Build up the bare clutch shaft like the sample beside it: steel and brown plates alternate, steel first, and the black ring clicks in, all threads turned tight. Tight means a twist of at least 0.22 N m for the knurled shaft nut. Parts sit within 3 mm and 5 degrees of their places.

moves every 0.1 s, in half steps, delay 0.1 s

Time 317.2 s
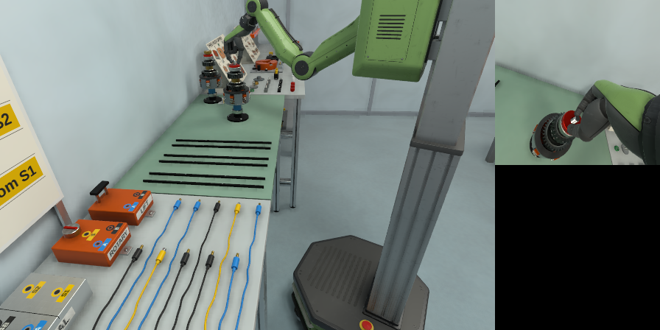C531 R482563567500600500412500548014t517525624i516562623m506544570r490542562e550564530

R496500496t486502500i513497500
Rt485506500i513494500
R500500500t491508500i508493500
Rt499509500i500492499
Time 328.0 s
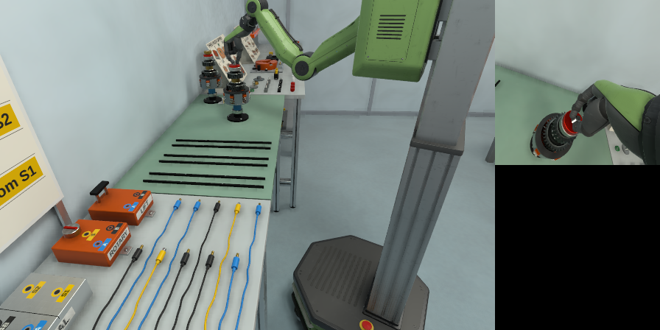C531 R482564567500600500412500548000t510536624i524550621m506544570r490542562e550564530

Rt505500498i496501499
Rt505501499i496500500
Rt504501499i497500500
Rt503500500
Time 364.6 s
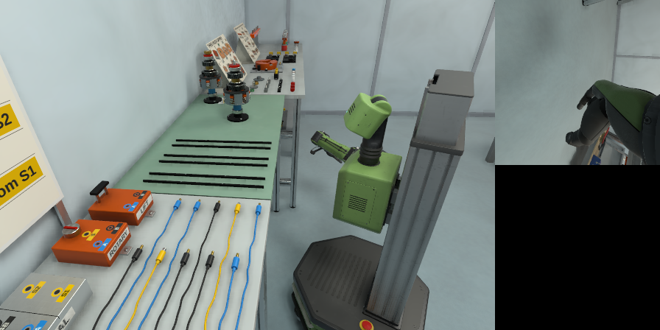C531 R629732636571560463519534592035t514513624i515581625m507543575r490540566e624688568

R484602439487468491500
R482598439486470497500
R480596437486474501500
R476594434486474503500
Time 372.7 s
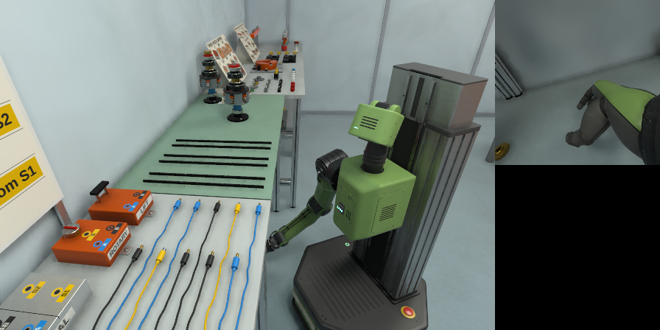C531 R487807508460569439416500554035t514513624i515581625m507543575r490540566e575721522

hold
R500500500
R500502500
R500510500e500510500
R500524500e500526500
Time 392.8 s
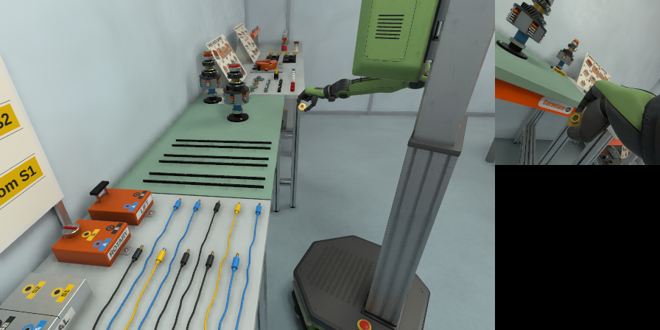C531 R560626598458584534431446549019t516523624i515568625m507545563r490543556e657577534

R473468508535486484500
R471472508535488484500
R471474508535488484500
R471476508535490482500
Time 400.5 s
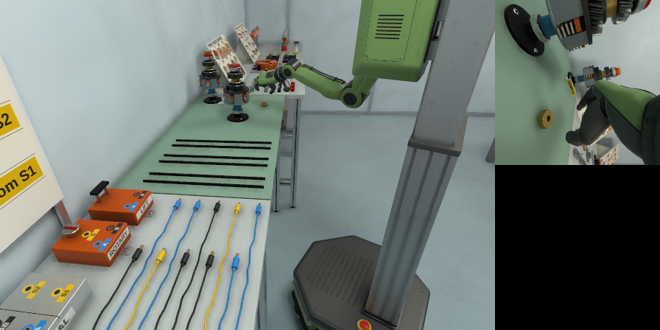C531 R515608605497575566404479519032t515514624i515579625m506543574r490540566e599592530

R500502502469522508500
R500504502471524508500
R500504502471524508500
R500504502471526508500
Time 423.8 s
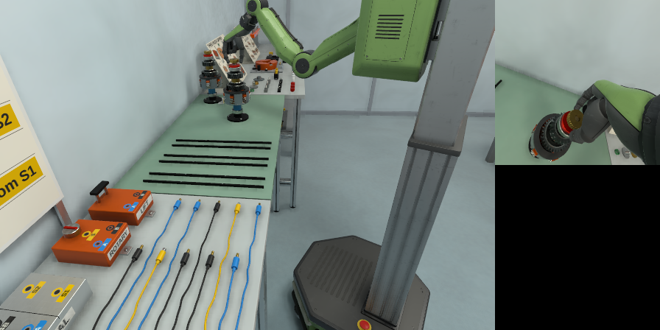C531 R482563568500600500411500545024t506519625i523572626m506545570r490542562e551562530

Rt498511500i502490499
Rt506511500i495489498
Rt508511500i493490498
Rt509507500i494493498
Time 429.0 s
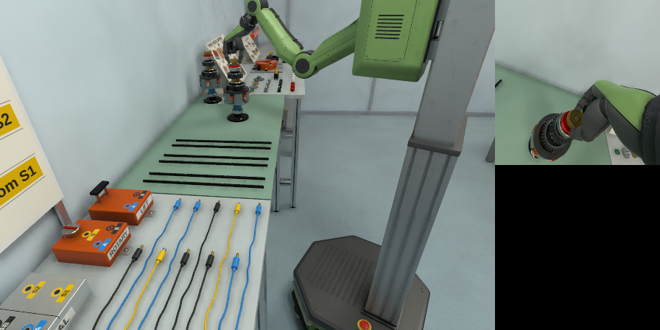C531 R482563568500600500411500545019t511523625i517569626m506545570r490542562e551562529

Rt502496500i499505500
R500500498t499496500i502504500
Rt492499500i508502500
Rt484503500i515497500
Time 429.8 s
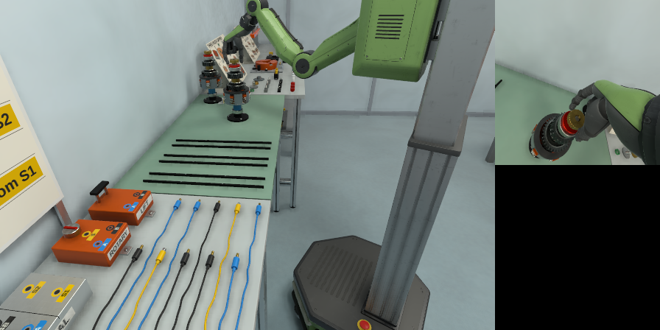C531 R482563568500600500411500545016t496525625i533567626m506545570r490542562e551562529

Rt509511500i494489498
Rt509507500i494492498
Rt509506500i494493498
Rt510505500i493494498
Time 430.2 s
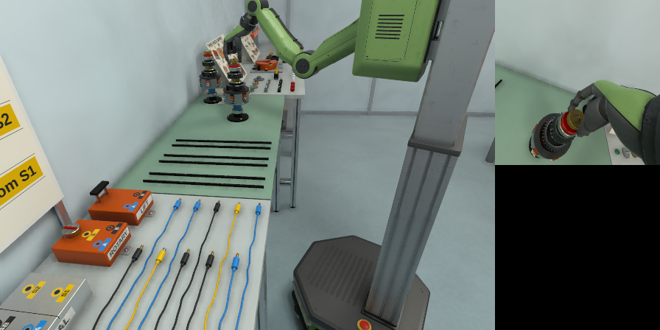C531 R482563568500600500411500545008t497530625i533562625m506545570r490542562e551562529

Rt511505499i493495498
Rt513505498i492495497
Rt513506498i491494497
Rt513508498i491493497
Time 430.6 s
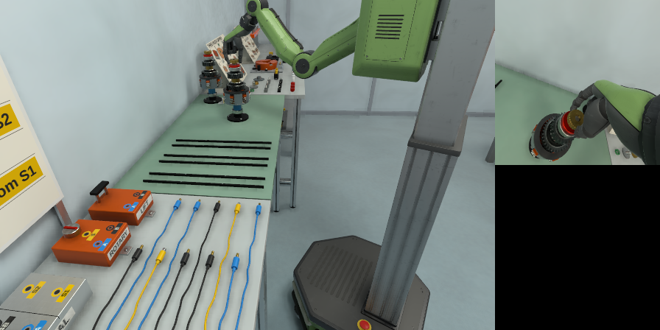C531 R482563568500600500411500545014t502526625i527566626m506545570r490542562e551562529

Rt512509498i493492498
Ri495491498
Rt505499500i496501500
Rt503497500i498504500
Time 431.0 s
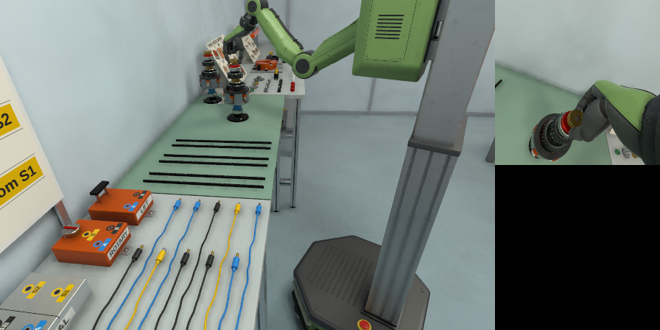C531 R482563568500600500411500545020t513522625i516569625m506545570r490542562e551563529

Rt501496500i500504500
Rt495498500i505503500
Rt487501500i513499500
Rt481506500i517494500
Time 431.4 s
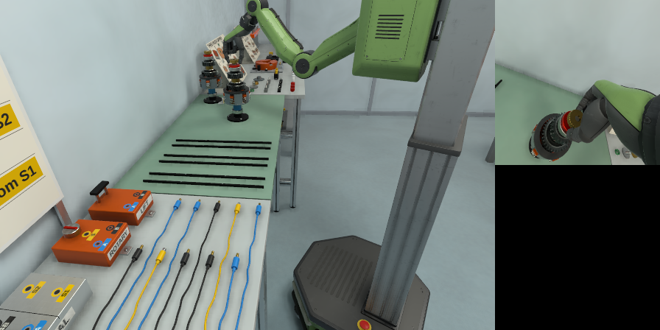C531 R482563568500600500411500545025t514519625i516573625m506545570r490542562e551562529

Rt483509499i515491500
R500500500t492510499i507491499
Rt502511500i499490499
Rt508511500i494489498
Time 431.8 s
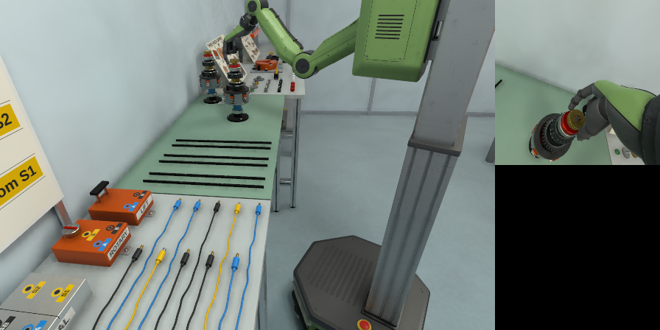C531 R482563568500600500411500545016t495525625i533567626m506545570r490542562e551562529

Rt510507500
Ri494493498
Rt510505500i494493498
Rt511505500i493494498
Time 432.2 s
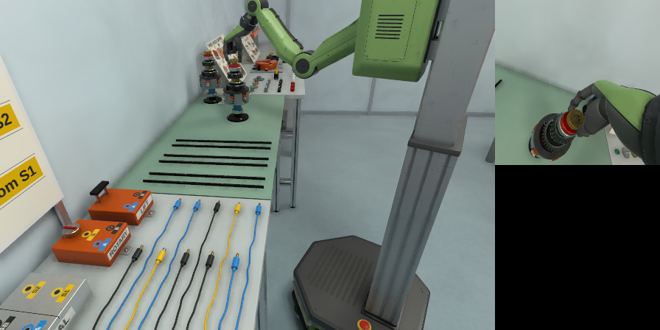C531 R482563568500600500411500545009t498530624i532562626m506545570r490542562e551562529

Rt512505499i492494497
Rt514505498i491494497
Rt514507498i491493497
Rt514508498i492492497
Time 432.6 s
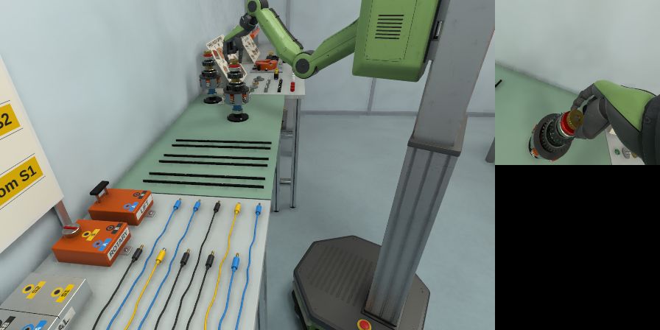C531 R482563568500600500411500545015t503525624i525567626m506545570r490542562e551562529

Ri493491498
Rt506500500i495501500
Rt503498500i497503500
Rt502496500i500504500
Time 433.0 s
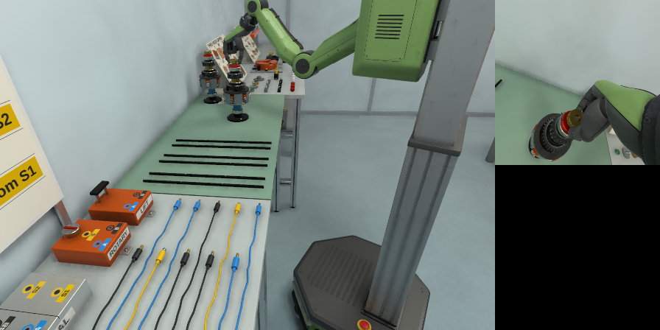C531 R482563568500600500411500545020t513522625i515570626m506544570r490542562e551562529

Rt498497500i503503500
Rt491499500i510500500
Rt483504500i516496500
Rt482509500i517492500
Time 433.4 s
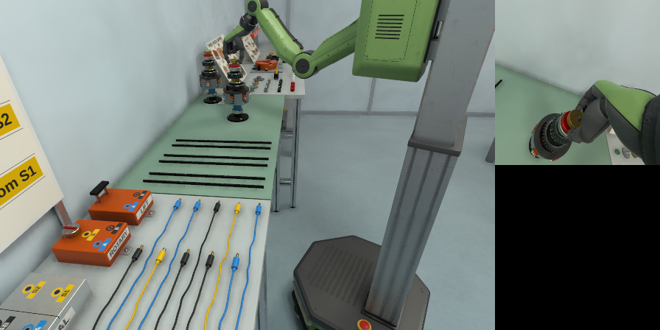C531 R482563568500600500411500545025t512519625i518573626m506545570r490542562e551562529

Rt488510500i510491500
Rt498511500i502490499
Rt506511500i495489498
Rt509511500i494489498
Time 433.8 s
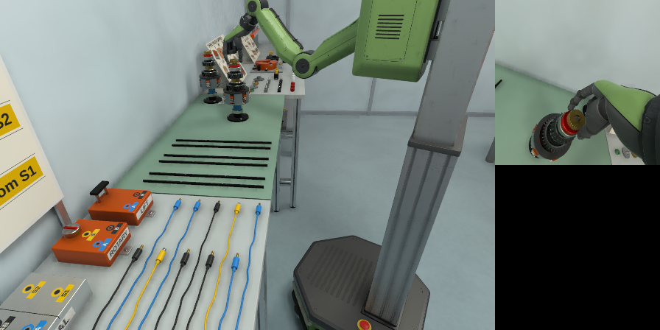C531 R482563568500600500411500545011t495528624i534564626m506545570r490542562e551562529

Rt509506500i494493498
Rt510505500i494493498
Rt511504499i493494497
Rt511504499i492494497
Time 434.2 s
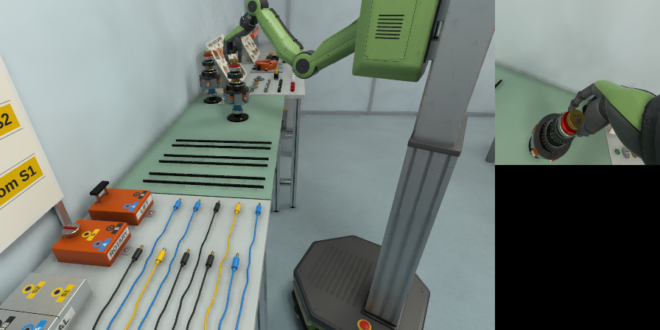C531 R482563568500600500411500545008t498530625i532562626m506545570r490542562e551562529

Rt513505499i491495497
Rt513506499i491494498
Rt513508498i492493497
Rt512509498i493491498
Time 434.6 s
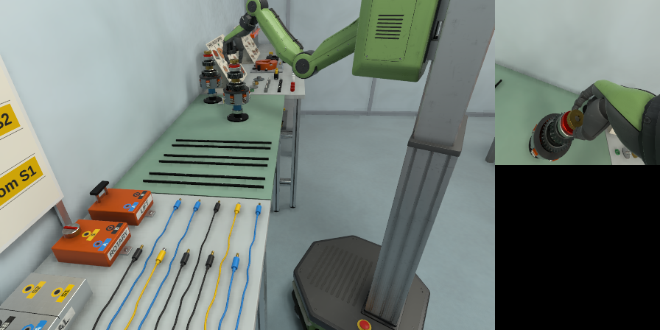C531 R482563568500600500411500545017t505524625i523568626m506545570r490542562e551562529

Rt510510498
Rt505499500i497502500
Rt502496500i499504500
Rt500496500i501504500
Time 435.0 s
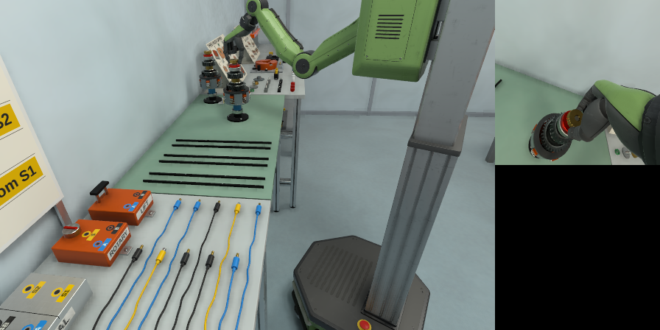C531 R482563568500600500411500545020t514522625i515569626m506544570r490542562e551562529

Rt494498500i507502500
Rt486502500i514498500
Rt481507500i517493500
Rt485510499i513491499
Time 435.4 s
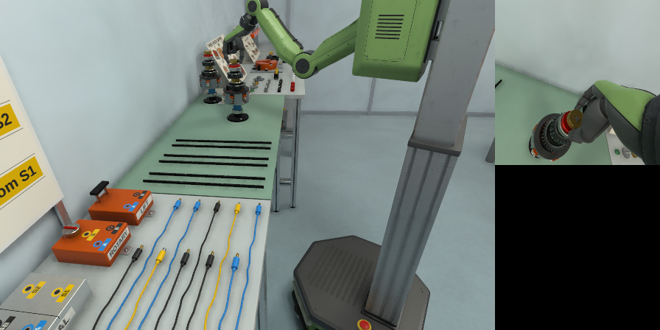C531 R482563568500600500411500545025t509519625i522573626m506545570r490542562e551562529

Rt494510499i505491499
Rt504511500i498490499
Rt508511500i494489498
Rt509507500i494492498
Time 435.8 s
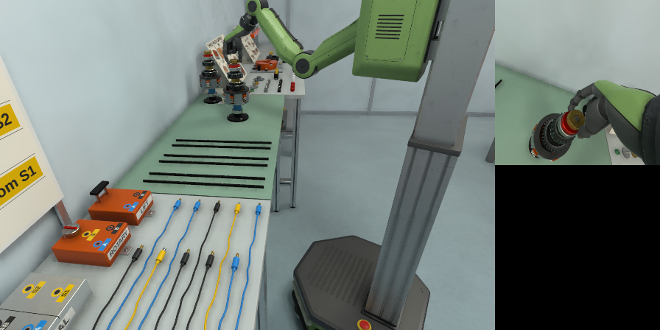C531 R482563568500600500411500545009t496530624i533563625m506545570r490542562e551562529

hold
Rt509504500i493494498
Rt510503500i493495498
Rt512504499i492495498
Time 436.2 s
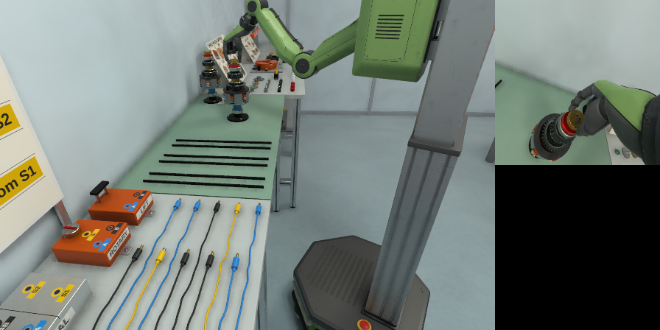C531 R482563568500600500411500545008t499531624i531563625m506545570r490542562e551562529

Rt512505498i491494497
Rt513506498i491493497
Rt512508498i492492497
Rt511509498i495491498
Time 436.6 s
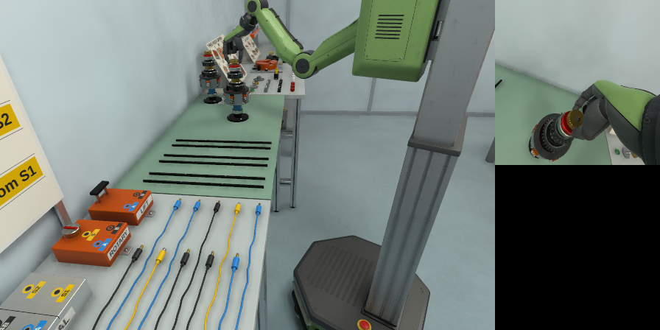C531 R482563568500600500411500545016t506525625i523568626m506545570r490542562e551562529

R500500500t505499500i496501500
Rt502497500i498503500
Rt501496500i499504500
Rt497497500i504503500
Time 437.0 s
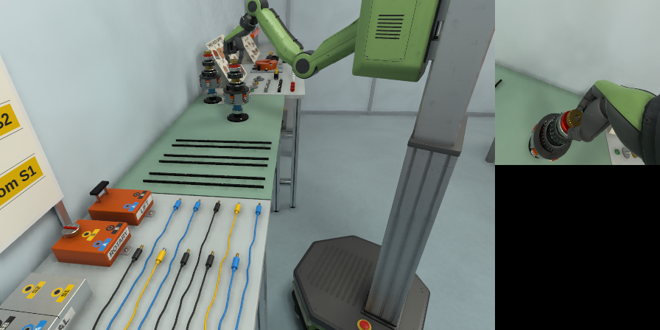C531 R482563568500600500411500545022t514521625i515571626m506545570r490542562e551562529

Rt489500500i511500500
Rt482505500i517495500
Rt482509499i516491500
Rt490510499i509491499
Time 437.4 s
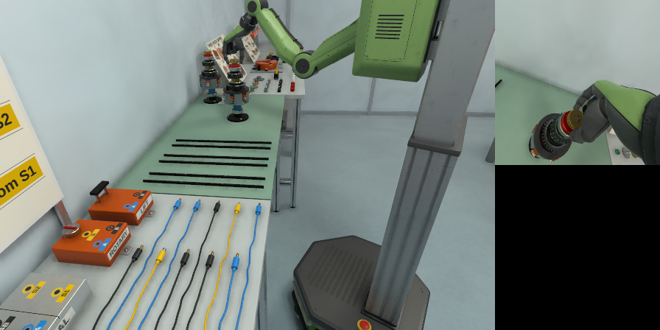C531 R482563568500600500411500545025t508519625i522573626m506545570r490542562e551562529

Rt500511500i500490499
Rt507511500i494489498
Rt509510500i494490498
Rt510506500i495493498
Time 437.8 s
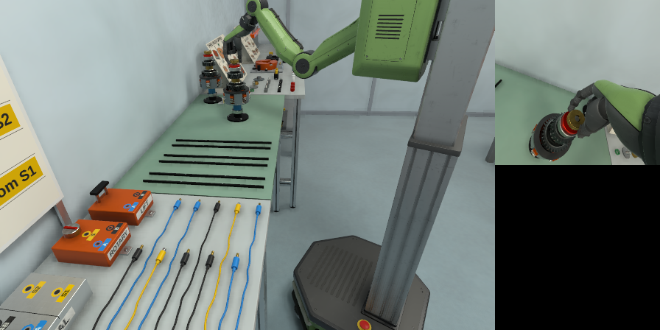C531 R482563568500600500411500545009t495529624i533562625m506545570r490542562e551562529

Rt510505500i494493498
Rt511505500i493494498
Rt512505499i492495497
Rt513506498i491495497
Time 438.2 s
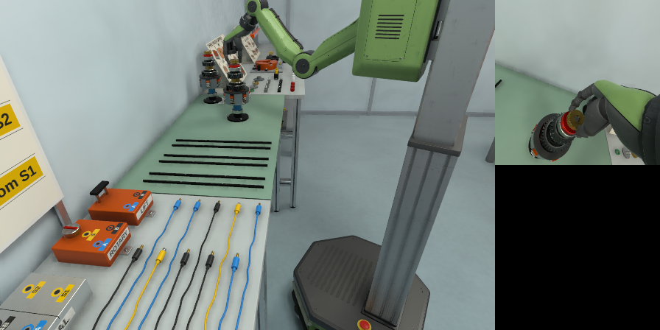C531 R482563568499600500411500545011t499528625i530563626m506545570r490542562e551562529

Rt514507498i491494497
Rt514508498i492493498
Rt512510498i494491498
Ri496491498
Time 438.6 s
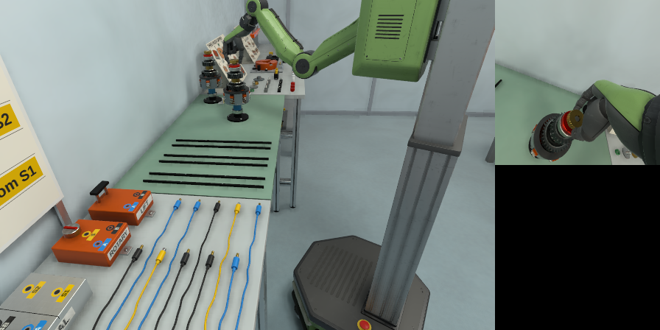C531 R482564568500600500411500545019t508523624i519568625m506545570r490542562e551563529

Rt504498500i497502500
Rt503496500i499505500
Rt500496500i502504500
Rt492499500i508502500
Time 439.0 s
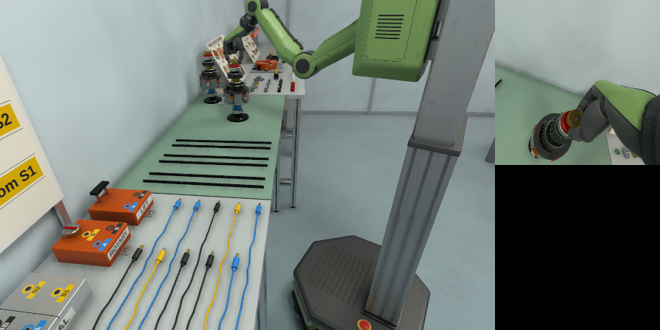C531 R482564568500600500411500545021t514521625i514570625m506545570r490542562e551563529

Rt484503500i515497500
Rt481508500i517492500
Rt487510500i512491500
Rt497510499i504490499
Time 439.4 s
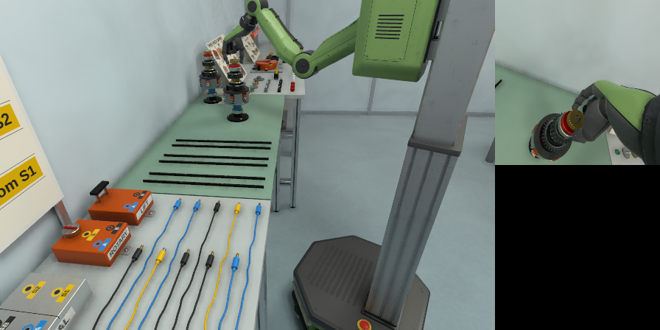C531 R482563568500600500411500545023t504520625i526572626m506545570r490542562e551562529

Rt505511500i496490499
Rt509511500i494489498
Rt509507500i494492498
Rt509506500i494493498
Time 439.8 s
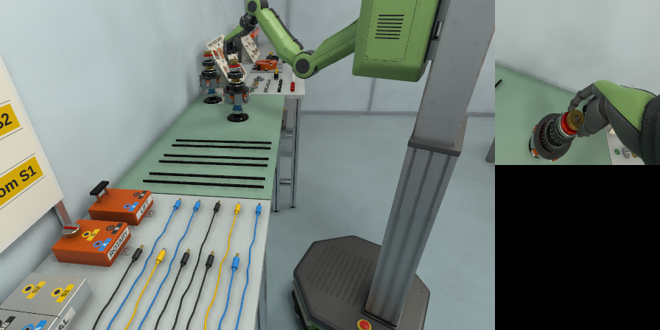C531 R482563568500600500411500545008t497530625i532562626m506545570r490542562e551562529

Rt510505500i493494498
Rt511505499i493495497
Rt512506499i492495497
Rt513506498i491494497
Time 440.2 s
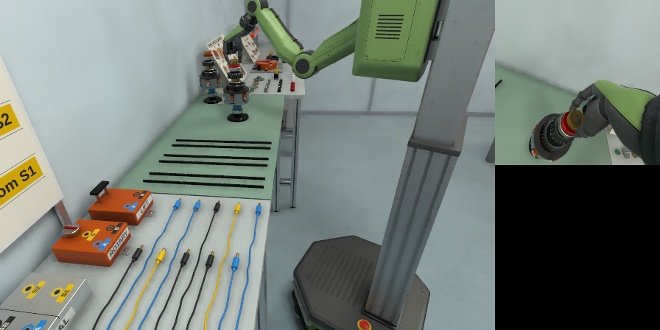C531 R482563568500600500411500545012t500527625i528564626m506545570r490542562e551562529

Rt513508498i491493498
Rt512509498i492492498
Rt510510498
Rt505500500i497501500
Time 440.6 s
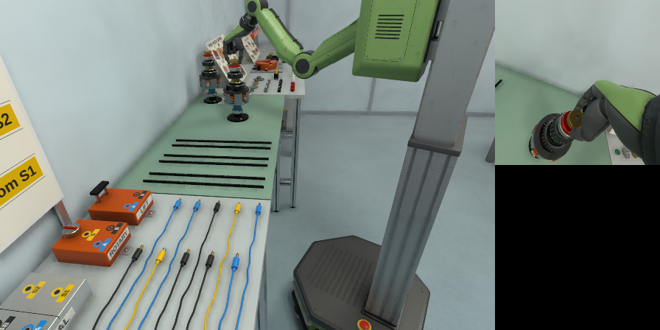C531 R482564568500600500411500545019t510522625i518569626m506545570r490542562e551562529

Rt502497500i499504500
Rt501496500i500505500
R500500500t495498499i505503499
Rt487501500i512499500
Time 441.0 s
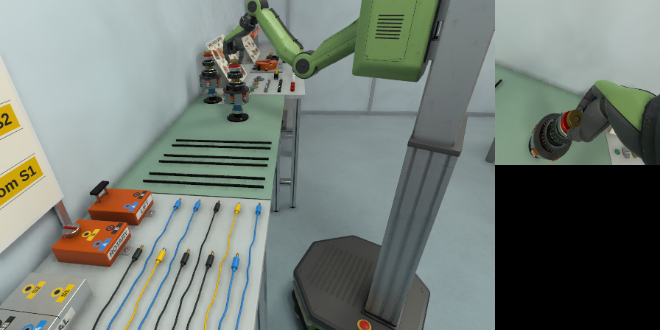C531 R482563568500600500411500545023t515520625i515571626m506545570r490542562e551562529

Rt481506500i517493500
Rt483509499i515491500
Rt493510499i508491499
Rt502511500i499490499
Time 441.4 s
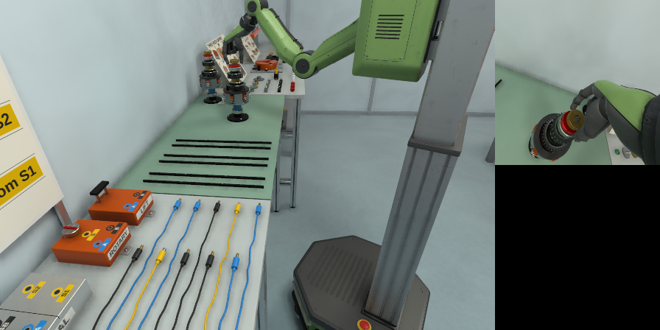C531 R482563568500600500411500545019t497523625i532568626m506545570r490542562e551562529

Rt508511500i494489498
Rt510507501
Rt509506500i494493498
Rt510505500i494494498
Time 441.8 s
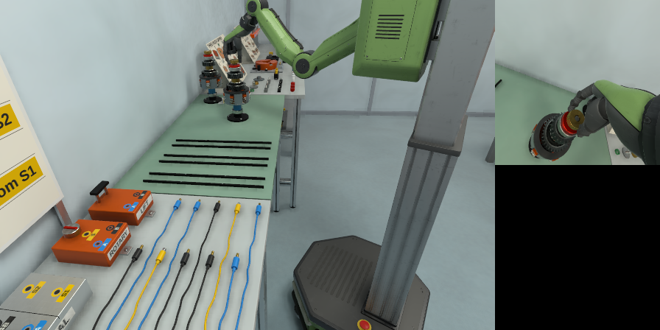C531 R482563568500600500411500545008t497530625i532562625m506545570r490542562e551562529

Rt511505499i493494497
Rt512505499i492494498
Rt513506498i491494497
Rt514507498i491494497
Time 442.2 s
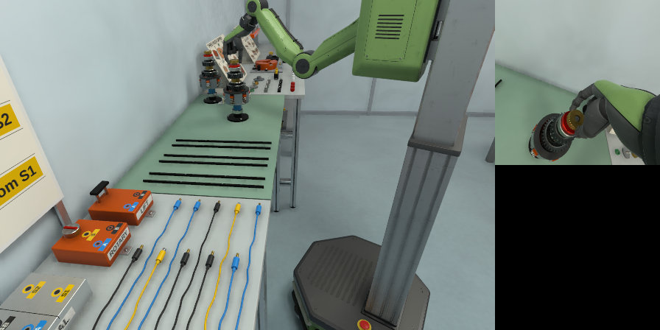C531 R482564568500600500411500545013t501527624i528565625m506545570r490542562e551563529

Rt513508498i492493497
Rt512510498i494491498
Rt506500500i495501500
Rt503498500i497503500
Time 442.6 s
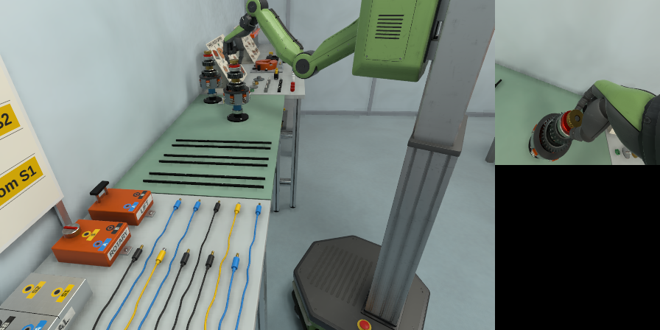C531 R482564568500600500411500545019t510523624i518569625m506545570r490542562e551563529

Rt502496500i499505500
Rt499497500i503503500
R500500500t491500500i510500500
Rt483505500i516495500
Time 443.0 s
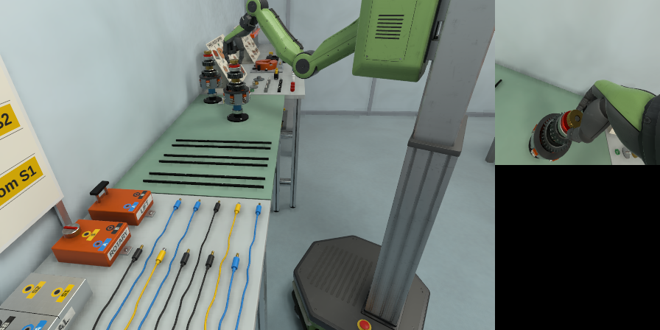C531 R482563568500600500411500545025t515519625i515573625m506545570r490542562e551563529

Rt482509500i517492500
Rt488510500i510491500
Rt498510500i502491499
Rt506511500i495489498
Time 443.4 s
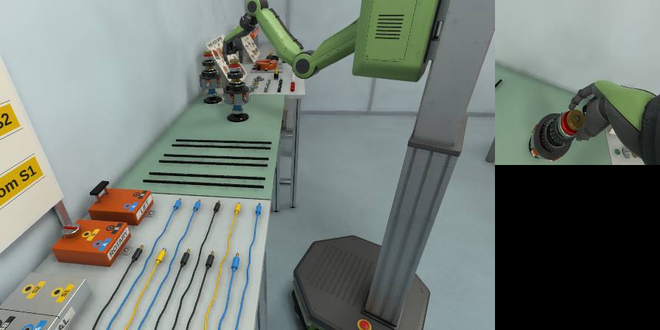C531 R482564568500600500411500545018t497524625i533568626m506545570r490542562e551563529

Rt509511500i494489498
Rt509507500i494492498
Rt510505500i494493498
Rt511505499i493494497
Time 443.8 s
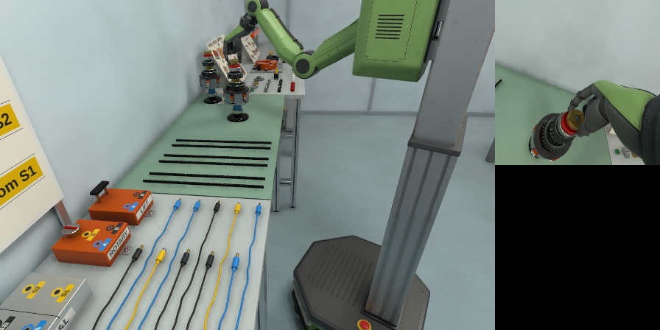C531 R482564568500600500411500545008t497531625i533562626m506545570r490542562e551563529

Rt510504499i492495498
R502500500t512504499i491495498
Rt513505499i491494498
Rt513507498i492493497
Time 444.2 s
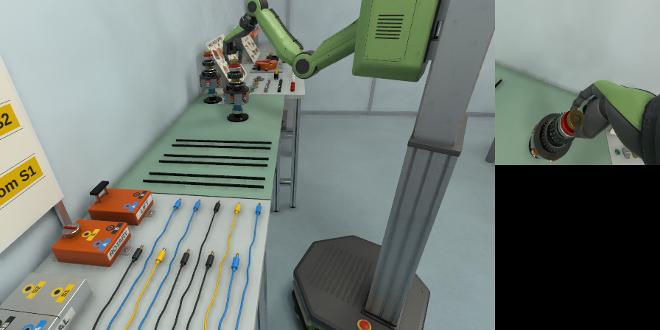C531 R482564568500600500411500545013t502527624i527565626m506545570r490542562e551563529

Rt512509498i494492498
Ri496491498
Rt504499500i497502500
Rt502496499i498504499
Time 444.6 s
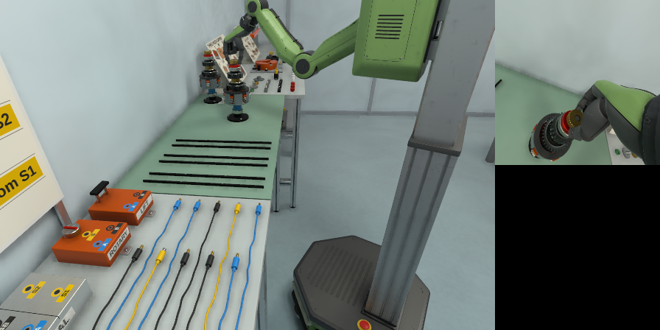C531 R482564568500600500411500545020t513523625i516569626m506545570r490542562e551563529

Rt500496499i500504499
Rt493498500i506502500
Rt486502500i514498500
Rt482507500i518493500
